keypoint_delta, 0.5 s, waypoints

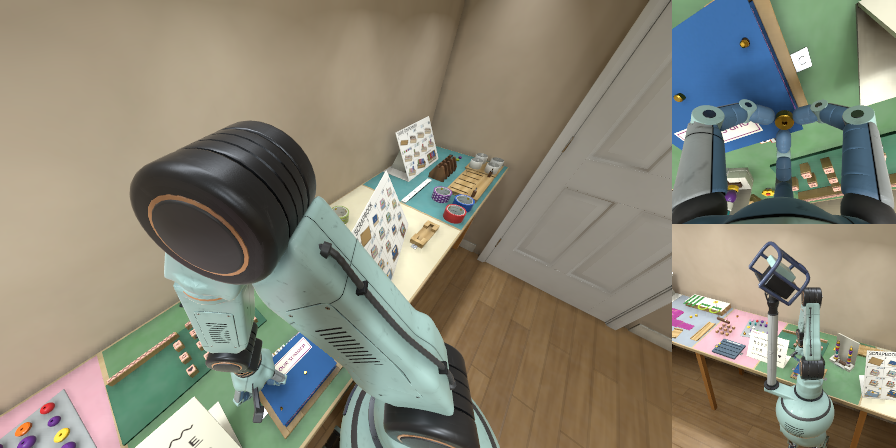R -189 688 157, -1 100 1, -99 -1 11, 23, tips 0 -20 132, 17 10 132, -17 9 131. Base. Camera 741, 0 67 74, 100 0 0

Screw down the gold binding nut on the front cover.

R500500501483500545519500454t500499501i501500500m498501501 B500500500
